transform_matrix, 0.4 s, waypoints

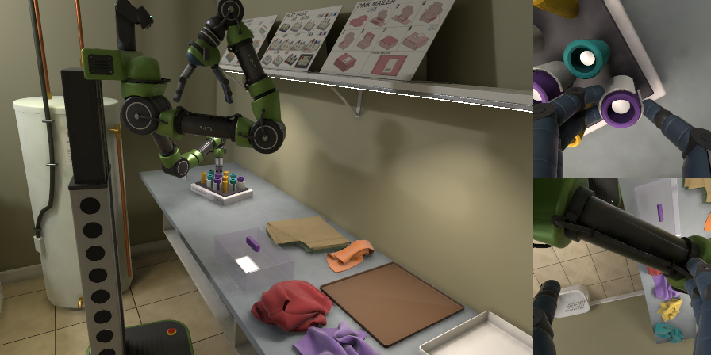R 233 -342 1480, 0 0 -100, 100 0 0, 126, tips 0 -75 146, 12 74 147, -12 74 147. L 491 587 960, 0 -1 -100, 18 98 -1, 37, tips 0 28 145, 12 -26 146, -12 -26 146. Base. Camera 45 -1362 1590, 34 88 -32, 94 -34 5
right matrix: 0.000 1.000 -0.003 0.233 1.000 0.000 0.000 -0.342 0.000 -0.003 -1.000 1.480; gripper: 0.126; thumb: 0.000 -0.075 0.146; index: 0.012 0.074 0.147; middle: -0.012 0.074 0.147
left matrix: -0.984 0.180 -0.004 0.491 0.180 0.984 -0.007 0.587 0.002 -0.008 -1.000 0.960; gripper: 0.037; thumb: 0.000 0.028 0.145; index: 0.012 -0.026 0.146; middle: -0.012 -0.026 0.146
base: 0.000 0.000 0.000

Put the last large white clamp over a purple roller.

left matrix: -0.985 0.175 -0.001 0.491 0.175 0.985 -0.005 0.588 0.000 -0.005 -1.000 0.944; gripper: 0.022; thumb: 0.000 0.017 0.142; index: 0.012 -0.017 0.144; middle: -0.012 -0.016 0.144
